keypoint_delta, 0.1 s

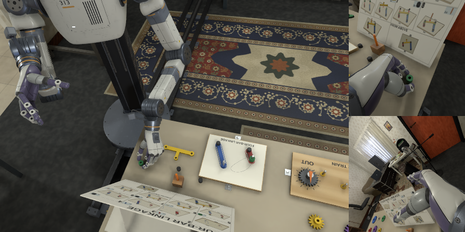R -390 518 437, 86 21 -47, -50 7 -87, 96, tips 15 -12 123, 21 106 124, 4 106 125, -13 107 122, -28 104 102. L -225 935 440, -55 76 -36, -54 0 84, 15, tips 15 -25 125, 15 -68 126, 6 -43 74, -10 -40 66, -21 -39 60. Base. Camera 949, -8 82 57, 99 10 0

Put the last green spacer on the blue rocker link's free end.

R500500500 L500500500504500494497500506t500495500i500507500m500500500r500500500l501500500
